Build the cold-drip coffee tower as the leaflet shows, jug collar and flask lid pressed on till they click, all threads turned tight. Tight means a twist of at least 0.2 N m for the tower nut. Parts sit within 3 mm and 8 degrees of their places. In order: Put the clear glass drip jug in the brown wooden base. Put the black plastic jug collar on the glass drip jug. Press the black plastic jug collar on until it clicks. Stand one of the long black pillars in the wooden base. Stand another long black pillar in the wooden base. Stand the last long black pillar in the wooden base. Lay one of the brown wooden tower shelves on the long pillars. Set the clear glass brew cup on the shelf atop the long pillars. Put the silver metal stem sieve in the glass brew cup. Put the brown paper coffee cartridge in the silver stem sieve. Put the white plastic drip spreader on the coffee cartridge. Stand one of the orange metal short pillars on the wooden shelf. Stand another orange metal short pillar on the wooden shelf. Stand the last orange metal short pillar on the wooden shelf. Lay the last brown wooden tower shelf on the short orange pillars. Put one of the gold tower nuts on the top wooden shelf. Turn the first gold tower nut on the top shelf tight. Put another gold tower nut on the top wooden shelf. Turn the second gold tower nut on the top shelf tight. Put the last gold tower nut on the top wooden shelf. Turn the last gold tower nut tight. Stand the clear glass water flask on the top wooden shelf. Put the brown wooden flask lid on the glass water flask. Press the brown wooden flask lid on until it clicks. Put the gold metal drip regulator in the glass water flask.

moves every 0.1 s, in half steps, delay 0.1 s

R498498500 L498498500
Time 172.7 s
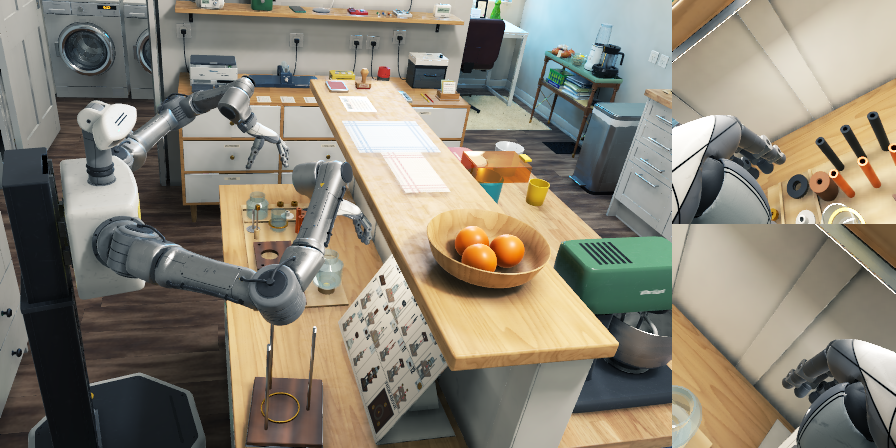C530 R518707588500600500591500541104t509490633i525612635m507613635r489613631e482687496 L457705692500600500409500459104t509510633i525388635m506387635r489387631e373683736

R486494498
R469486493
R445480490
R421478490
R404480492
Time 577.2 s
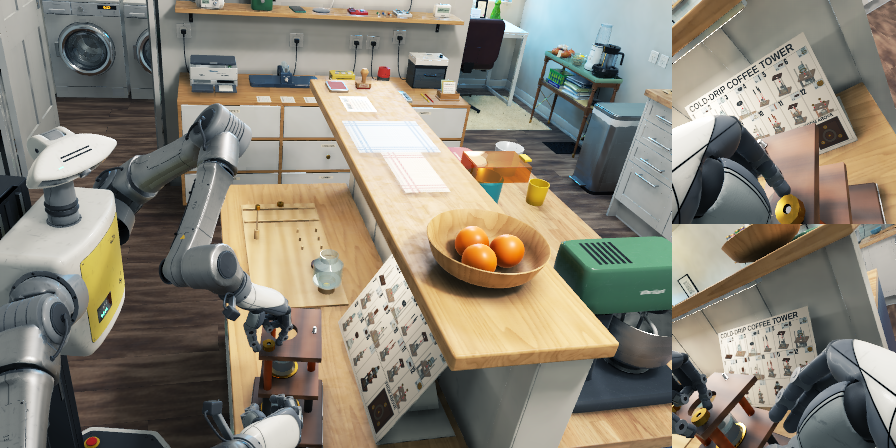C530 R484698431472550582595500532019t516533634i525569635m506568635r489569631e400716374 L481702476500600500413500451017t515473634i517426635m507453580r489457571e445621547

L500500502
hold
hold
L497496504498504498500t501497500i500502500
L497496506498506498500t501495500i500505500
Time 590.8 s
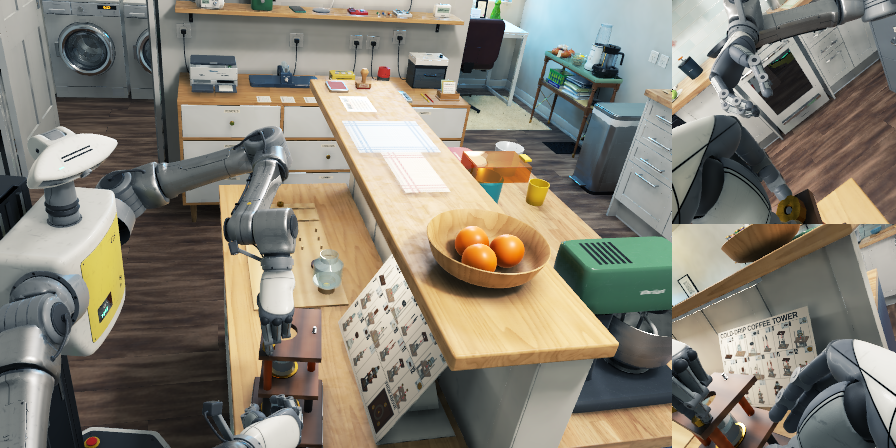C530 R484698431472550582595500532019t516533634i525569635m506568635r489569631e400716374 L481702477500600500488500599009t516467634i516431636m507452568r489454560e467650590

L496498501500610502500t505459479
L496496501500588502500t505459480i509545475m500500499r500499499
L496496501500546500500t505460480
Lt505459479
L495496503502502500500t505459479
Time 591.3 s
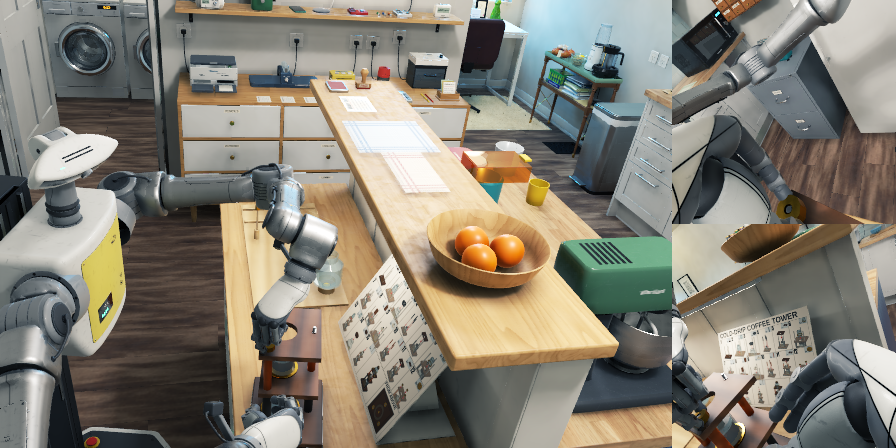C530 R485698431472550582595500532019t516533634i525569635m506568635r489569631e400716374 L482702477500600499558501582008t516466634i516432636m507452568r489453560e471665577

Lt505459479
Lt505459479
L495496503500520498500t505459479
L496496501500556498500t505459479
L496496501502562500500t505460480
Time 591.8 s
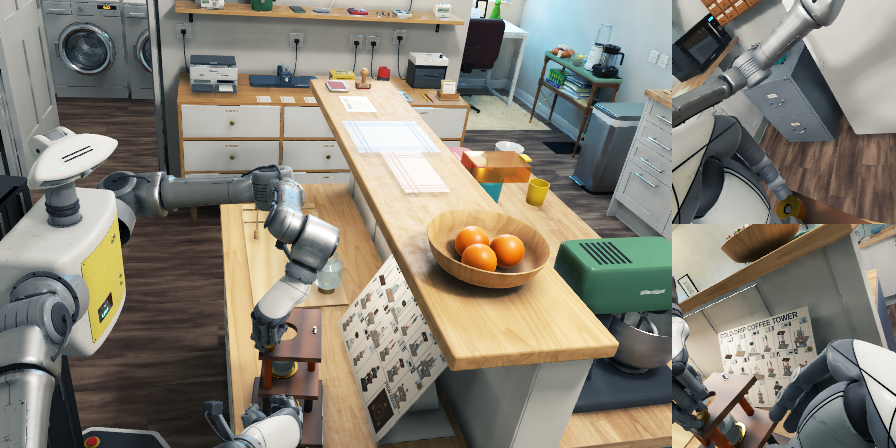C530 R484698431472550582595500532019t516533634i525569635m506568635r489569631e400716374 L482702477500600499563501578008t516465633i516431636m507452568r489453560e472666575

L494496501502536500500t505460480
Lt504460480
Lt504459480
Lt504459480
L496496501502524498500t504460480
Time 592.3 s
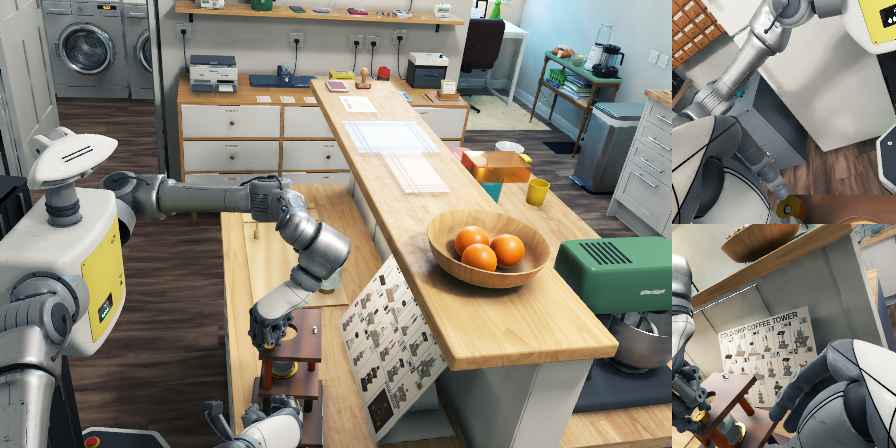C530 R484698431472550582595500532019t516533634i525569635m506568635r489569631e400716374 L482702477499600499582501557008t516465633i516431636m507452568r489453560e471668566

L496498501502564498500t504459480e481486414
L494496501500572498500t504460480e475470411
L494496501500542498500t504460480
Lt504460479
Lt504459479
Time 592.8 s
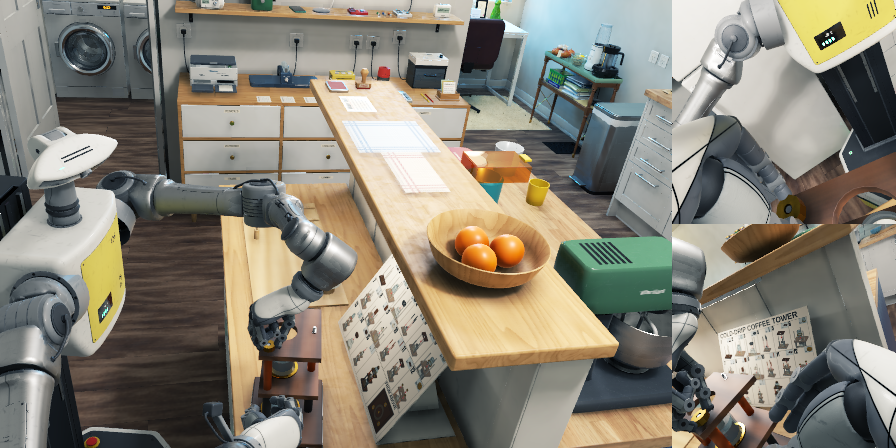C530 R484698431472549582595500532019t516533634i525569635m506568635r489569631e400716374 L482702476499600499597501523008t516465634i516431636m507452568r489453560e468665555

Lt504460479i510545474
Lt501478492i504525491
L495494503t500499500i500500501
Lt500500499i500499500
L496494501t500500499i500499500
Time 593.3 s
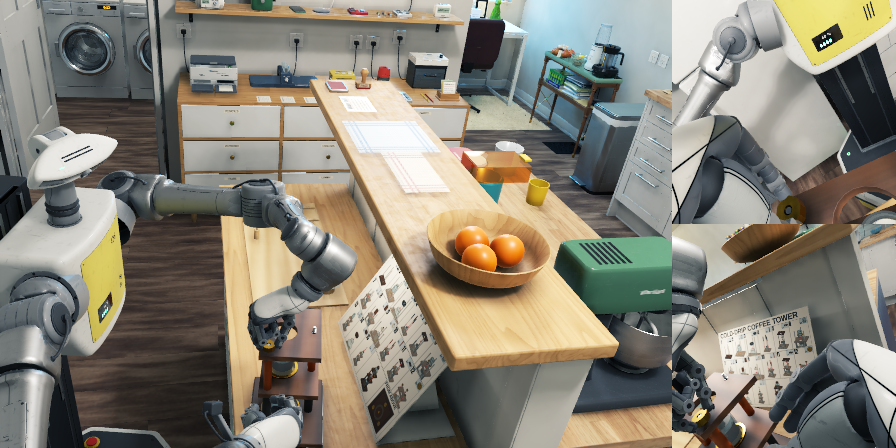C530 R484698431472550582595500532019t516533634i525569635m506568635r489569631e400716374 L481702477499600499598501522010t516467634i516430636m507452568r489453560e468665554

Lt500499499i500499499
Lt500499500
L497496504t500503500i500495500m500500501r500500501
L497494504t499505500m500500502r500502505
L497486504i500498500m500502508
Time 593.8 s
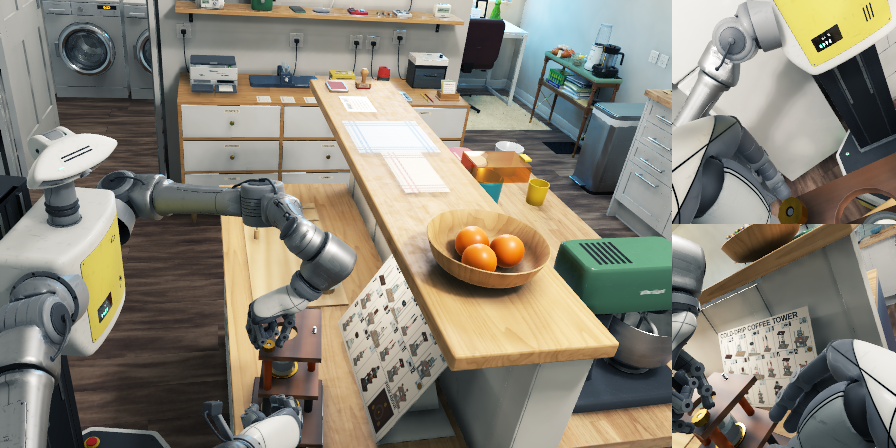C530 R484698431472550582595500532019t516533634i525569635m506568635r489569631e400716374 L481701476500600500598500522015t515470634i516427636m507452568r489453561e468664554

L498470502t500502501m499501509r500501506
L497468504m499501508r500501506
L497480506502498500500m500500502r500501505
Lt500499500m500500502r500501504
Lm500500502r500501502
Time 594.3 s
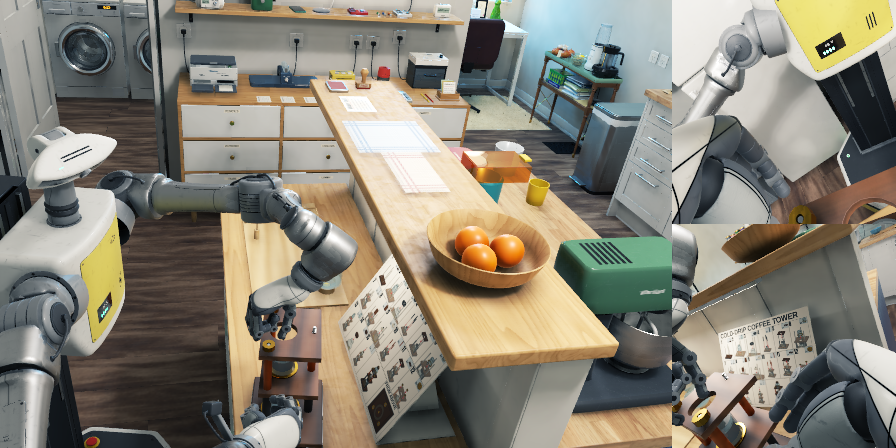C530 R484698431472550582595500532019t516533634i525569635m506568635r489569631e400716374 L481696477500600501597500523018t515473634i516425636m507454577r489456570e467662553

hold
Lm500499502
hold
L497492510498498500500t500503500i500497500
L494482523498494500500t499506500i500494500e504488525
L494480550500488500500i500495500
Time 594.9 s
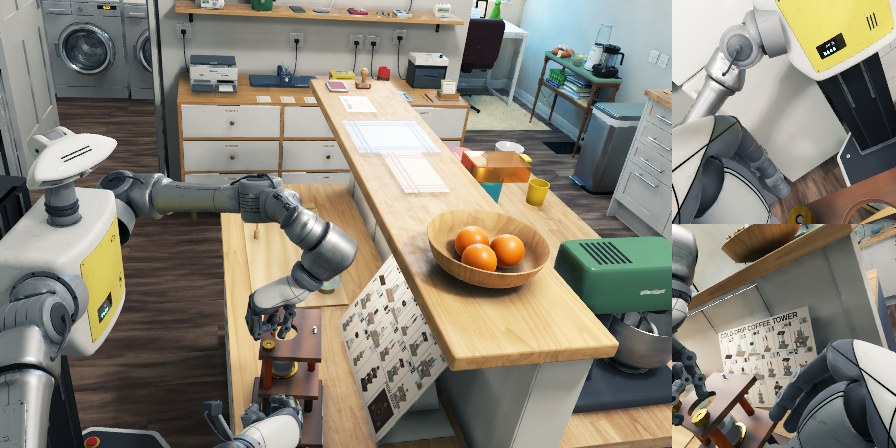C530 R484698431472550582595500532019t516533634i525569635m506568635r489569631e400716374 L481696477500600500597500523018t515473634i516425636m507453580r489457571e467661554

L494486580500482500500
L493498602500476500500
L493508612500474502500e510510633
L493512614500472502500
L491514614500472502500
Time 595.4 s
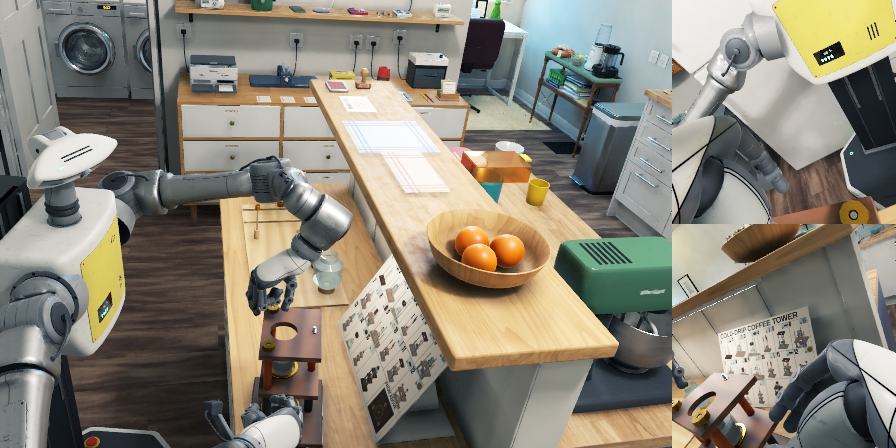C530 R484698431472550582595500532019t516533634i525569635m506568635r489569631e400716374 L480694497501600500592499539026t514479634i516420636m507453580r489457571e471661581

L491518612500470502500e480516631
L493520614500470502500e471512627
L493522614500468502500e461514624
L491522614500466502500e451514620
L491522610502464502500e445512611
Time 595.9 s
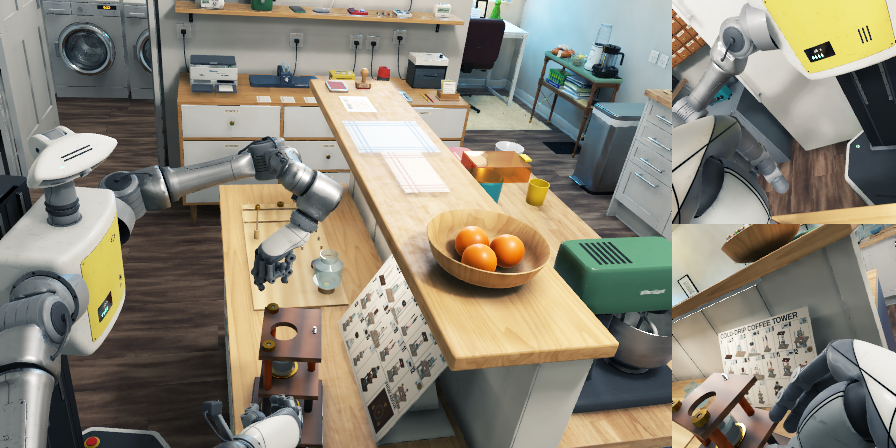C530 R484698431472550582595500532019t516533634i525569635m506568635r489569631e400716374 L478699527500600500578500563026t514479634i516420636m507453580r489457571e464664617

L492522608502464500500e435508607
L492522604500464500500e430506599
L493522600500464500500e423506594
L493522598500462502500e421504583
L493522596500462502500e418500575
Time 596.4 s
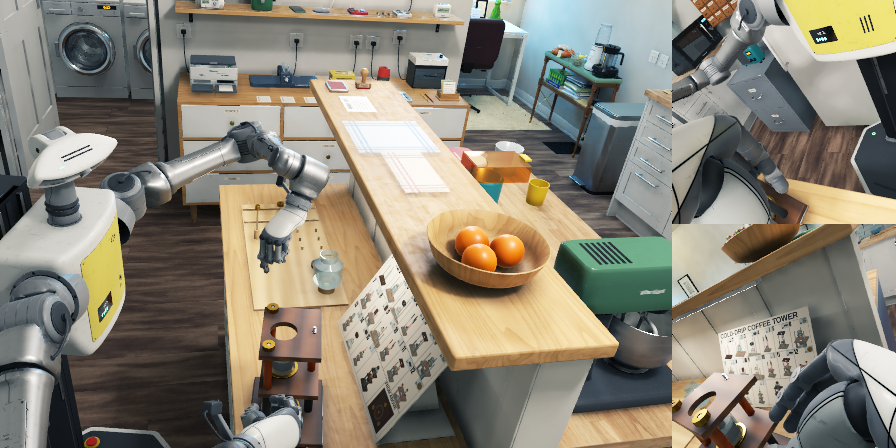C530 R484698431472550582595500532019t516533634i525569635m506568635r489569631e400716374 L477705554500600500552500585026t514479634i516420636m507453580r489457571e445666645

L494522592500462500500
L493522588502464500500
L493520586502464500500
L493520586500462500500
L493520584500462500500
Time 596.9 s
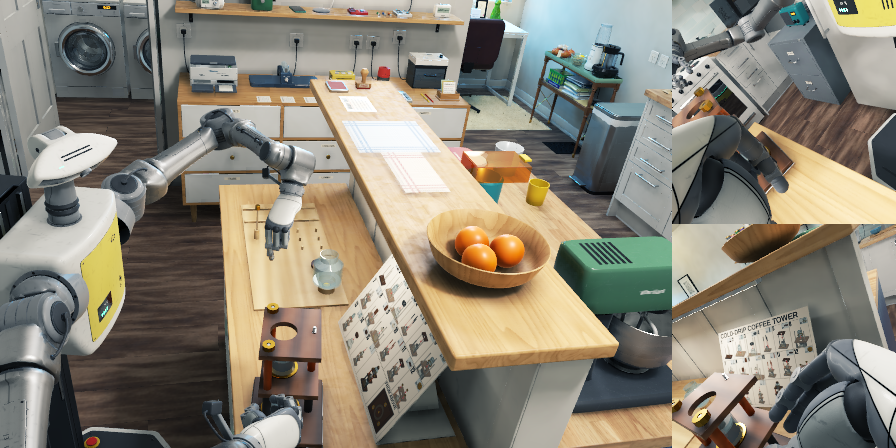C530 R484698431472550582595500532019t516533634i525569635m506568635r489569631e400716374 L475712578500600500520500598026t514479634i516420636m507453580r489457571e422665663

L493520584500462500500
L494520582502462500500
L494520580502462500500
L494520580500462498500
L494520580500462498500
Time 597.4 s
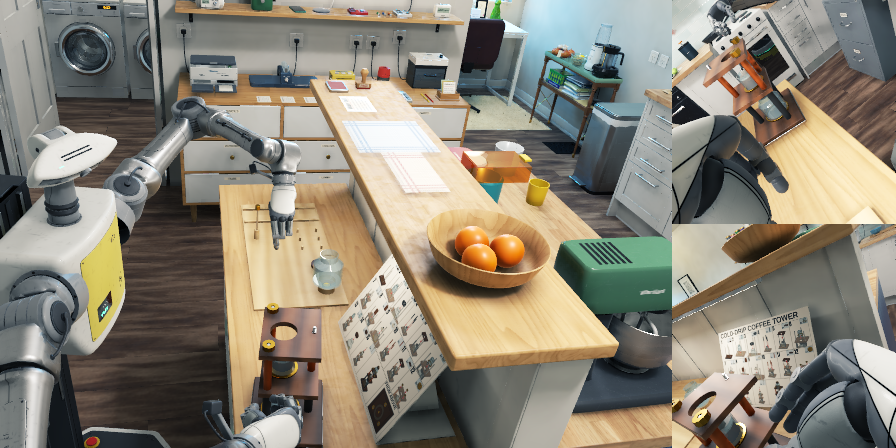C530 R484698431472550582595500532019t516533634i525569635m506568635r489569631e400716374 L474717600499600500485500599026t514479634i516420636m507453580r489457571e400661671

L492522580502462500500
L494522580502462500500
L494520580500462498500
L494520580500462498500
L494522582500462500500
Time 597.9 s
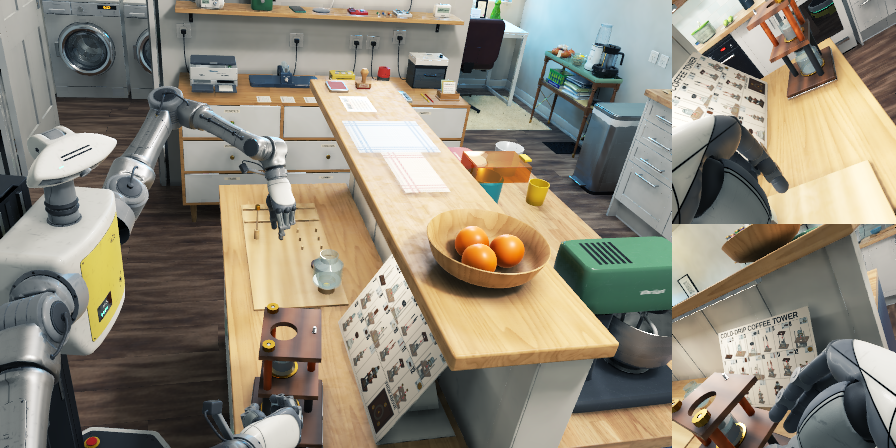C530 R484698431472550582595500532019t516533634i525569635m506568635r489569631e400716374 L473723621500600499451500587026t514479634i516420636m507453580r489457571e382656672

L494522582502462500500
L493522584502462500500
L493522584502462498500
L493524586502462498500
L493524588502464500500e480500499
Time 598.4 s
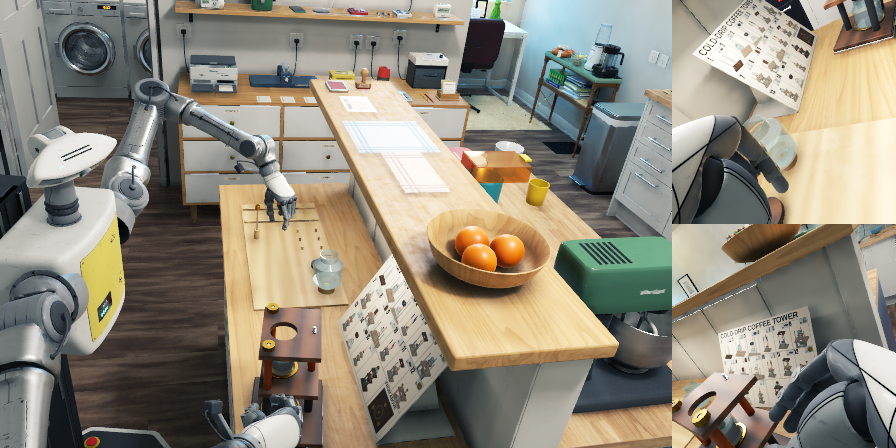C530 R484698431472550582595500532019t516533634i525569635m506568635r489569631e400716374 L471729643500600499424500565026t514479634i516420636m507453580r489457571e372651670

L492524590500464500500e486502500
L494524592500462498500
L492528596502462500500
L493528600502462500500
L495530602502464498500
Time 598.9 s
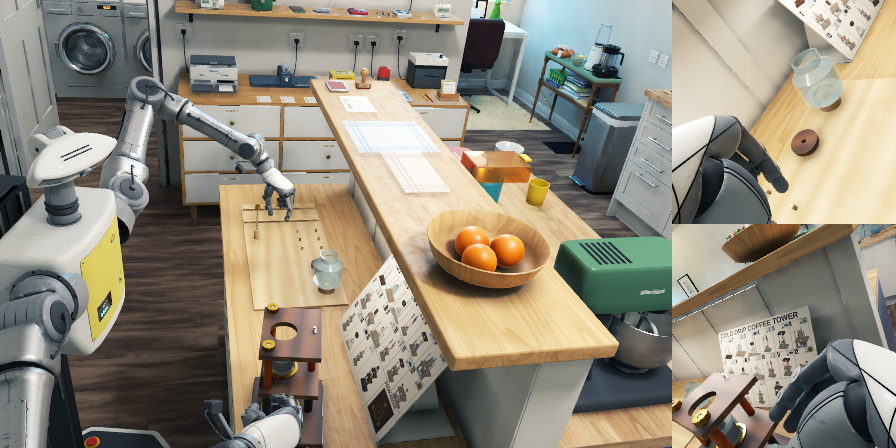C530 R484698431472550582595500532019t516533634i525569635m506568635r489569631e400716374 L470736667499600499407500536026t514479634i516420636m507453580r489457571e368650670

L492532604502464498500
L492530606502466500500
L492530608502466500500
L494532608502468500500
L494532608502470500500
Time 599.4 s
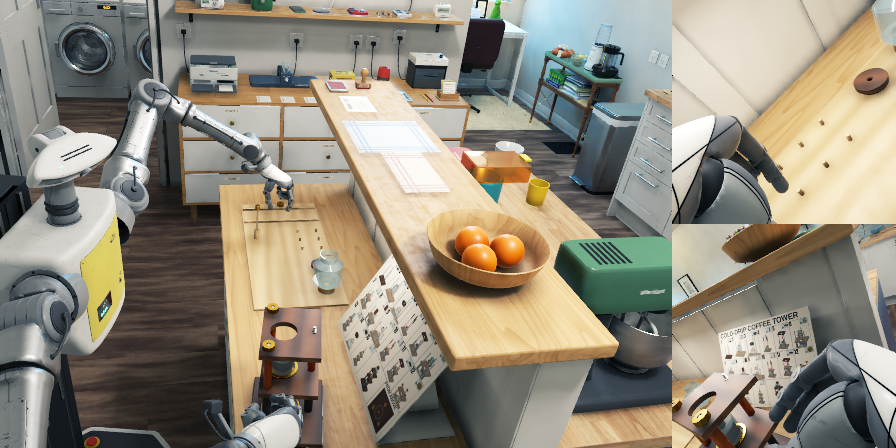C530 R484698431472550582595500532019t516533634i525569635m506568635r489569631e400716374 L468745695500600499400500504026t514479634i516420636m507453580r489457571e371652671

L494532606502472500500
L494532606502472498500
L492530604502474498500
L493530600502476500500
L495526586502478500500
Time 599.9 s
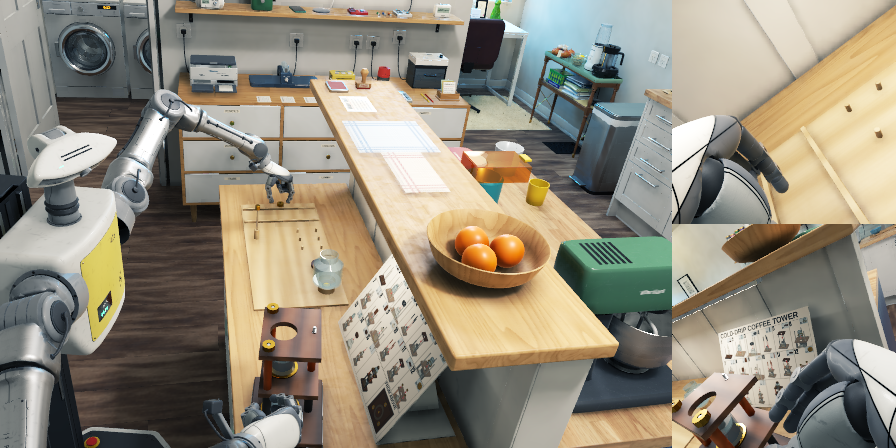C530 R484698432472550582595500532019t516533634i525569635m506568635r489569631e400716374 L466753724500600499402500478026t514479634i516420636m507453580r489457571e381661674

L497520562502484500500
L496512538502490500500
hold
hold
hold
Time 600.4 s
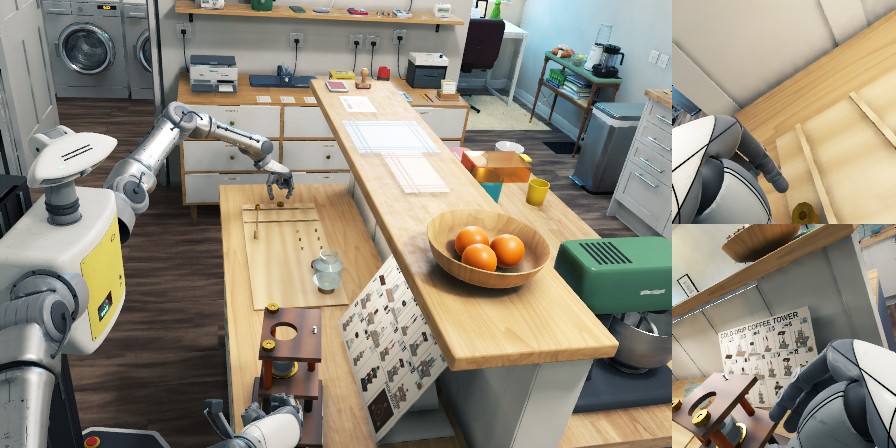C530 R484698432472550582595500532019t516533634i525569635m506568635r489569631e400716374 L465758738500600499406500466026t514479634i516420636m507453580r489457571e388669675

hold
hold
L500498498
hold
hold
